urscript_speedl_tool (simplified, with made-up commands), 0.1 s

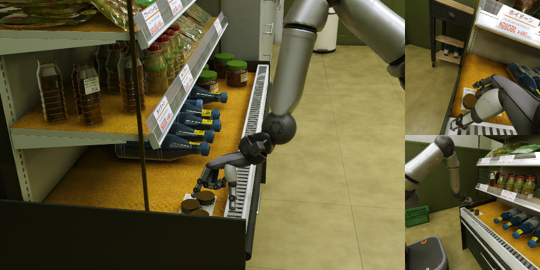R 10 548 850, -27 86 -43, -86 -1 52, 54, tips 13 -6 105, 13 85 105, 5 37 61, -8 34 54. Camera 1169, -1 43 90, 100 2 0

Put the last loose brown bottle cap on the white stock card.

speedl(in_tool([0.058, -0.149, -0.101, -0.22, 0.28, 0.43]), a=5)
rq_move(79)
set_thumb([0.000, 0.000, 0.000])
set_index([0.000, 0.000, 0.000])
set_middle([0.000, 0.000, 0.000])
set_ring([0.000, 0.000, 0.000])
